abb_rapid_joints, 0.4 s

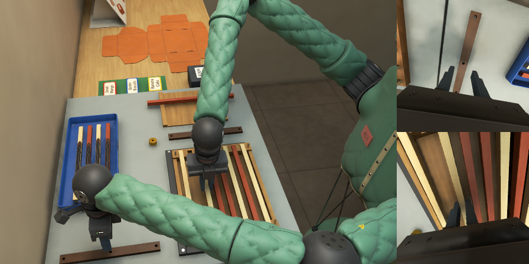R joints 129 19 -125 107 -58 63 161, 693 29 36, 0 0 -100, -100 3 0, 13. L joints 108 27 -106 66 -73 89 36, 980 189 76, 0 0 -100, -2 -100 0, 40. Torso joints 449. Camera 865 814 966, -14 -73 -67, -98 18 0
T_ROB_R: MoveAbsJ [128.8,18.5,-125.1,107.4,-57.9,63.2,161.2], vmax, fine, tool0;
T_ROB_R: g_MoveTo 12.8;
T_ROB_L: MoveAbsJ [107.7,27.2,-106.2,66.4,-72.9,88.8,35.9], vmax, fine, tool0;
T_ROB_L: g_MoveTo 39.8;
Set_torso [449.4];

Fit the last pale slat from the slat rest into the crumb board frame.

T_ROB_R: MoveAbsJ [128.7,18.7,-125.1,107.5,-58.0,62.9,161.2], vmax, fine, tool0;
T_ROB_R: g_MoveTo 27.8;
